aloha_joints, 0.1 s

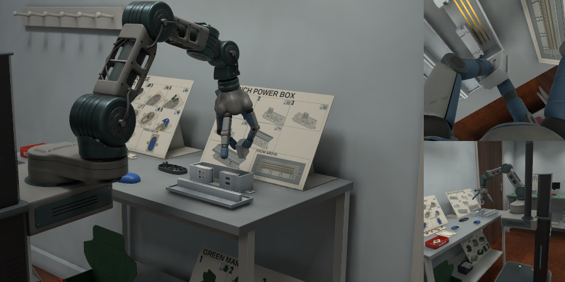R joints 89 -88 27 88 11 53 67, 537 -220 144, 19 -12 -97, 19 -97 16, 17, tips 0 -18 158, 116 0 145, 0 18 158, -116 0 145. Torso joints 581. Base. Camera -899 -1204 523, 78 59 -21, 60 -80 0
[1.551, -1.532, 0.479, 1.536, 0.197, 0.926, 1.177, 0.10, 0.000, -0.018, 0.158, 0.116, 0.000, 0.145, 0.000, 0.018, 0.158, -0.116, 0.000, 0.145, 0.581, 0.000, 0.000, 0.000]

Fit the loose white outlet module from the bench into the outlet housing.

[1.497, -1.531, 0.467, 1.553, 0.226, 0.952, 0.909, 0.01, 0.000, -0.016, 0.157, 0.116, 0.000, 0.145, 0.000, 0.013, 0.156, -0.117, 0.000, 0.144, 0.581, 0.000, 0.000, 0.000]
